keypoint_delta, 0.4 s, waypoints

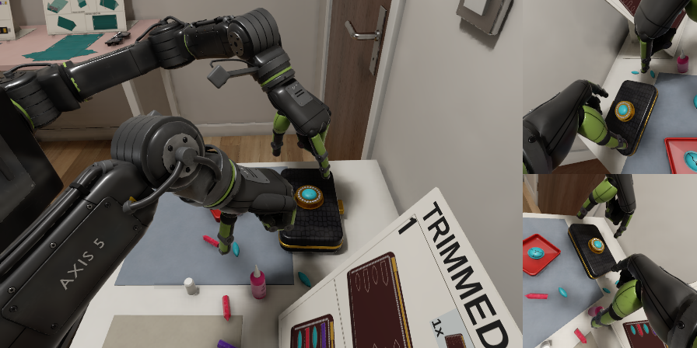R -20 363 298, 1 100 0, 85 -1 53, 69, tips 15 -12 123, 15 100 125, 6 44 74, -10 40 66, -21 39 59. L 50 355 441, 1 100 0, -76 1 65, 63, tips 15 6 124, 15 -100 125, 6 -43 69, -10 -41 59, -22 -39 54. Base. Camera 475, -4 66 75, 100 5 0

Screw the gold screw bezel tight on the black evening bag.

R461466455496499498503500502t500500500i500505498m500500500r500500500l500500500 L457467545493500505506500494t500506499i500495499m500499505r500500505l500500504 B500500500
